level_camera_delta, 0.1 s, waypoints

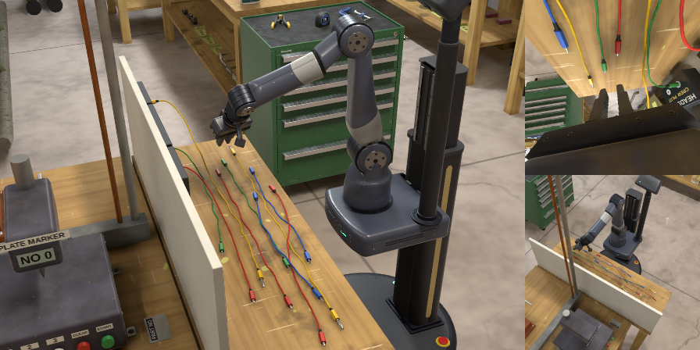R -144 948 1716, -31 82 48, -84 0 -54, 18. Base. Camera 1051, -2 53 85, 100 3 0

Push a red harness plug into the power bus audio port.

R481538477500517501500 B500499500
